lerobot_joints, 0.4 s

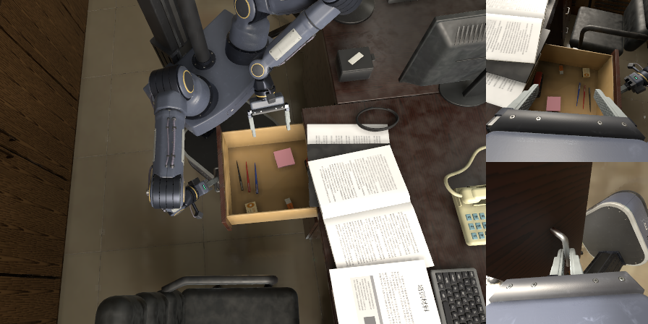R joints 46 77 -26 96 55 59 -80, 226 -290 80, 6 80 -60, -49 -49 -72, 10. L joints -6 58 38 138 43 -55 114, 337 -57 326, 50 -41 -77, -63 -77 0, 110. Torso joints 538. Camera 675 -462 1438, -28 21 -94, 76 65 -8
{"right_j1.pos": 46.5, "right_j2.pos": 76.8, "right_j3.pos": -26.2, "right_j4.pos": 95.7, "right_j5.pos": 55.5, "right_j6.pos": 58.7, "right_j7.pos": -79.8, "right_grip.pos": 9, "left_j1.pos": -6.0, "left_j2.pos": 58.0, "left_j3.pos": 38.2, "left_j4.pos": 137.5, "left_j5.pos": 43.4, "left_j6.pos": -54.9, "left_j7.pos": 114.5, "left_grip.pos": 100, "t1.pos": 537.5}

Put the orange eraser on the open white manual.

{"right_j1.pos": 46.4, "right_j2.pos": 76.7, "right_j3.pos": -26.4, "right_j4.pos": 95.3, "right_j5.pos": 55.8, "right_j6.pos": 58.4, "right_j7.pos": -79.3, "right_grip.pos": 0, "left_j1.pos": -6.5, "left_j2.pos": 61.7, "left_j3.pos": 36.9, "left_j4.pos": 135.3, "left_j5.pos": 41.0, "left_j6.pos": -57.4, "left_j7.pos": 116.2, "left_grip.pos": 64, "t1.pos": 537.2}
